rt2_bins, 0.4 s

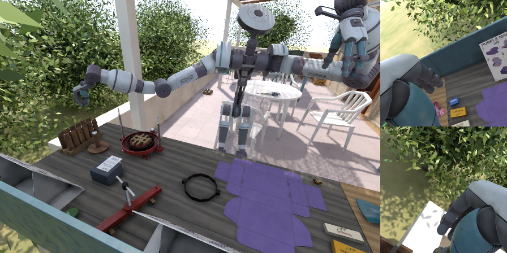R 414 -1108 264, -2 -7 -100, -19 -98 7, 22, tips 21 37 153, 30 79 155, 6 79 154. L 693 202 634, 0 0 -100, -100 0 0, 119, tips 21 14 152, 30 -130 154, 6 -130 154. Base. Camera 1426 -255 743, -86 -9 -49, -13 99 4

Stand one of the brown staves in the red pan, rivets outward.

0 128 124 96 127 128 128 208 128 128 128 128 128 128 128 128 128 128 128 128 128 128 128 0 128 128 128 128 128 128 128 128 128 128 128 128
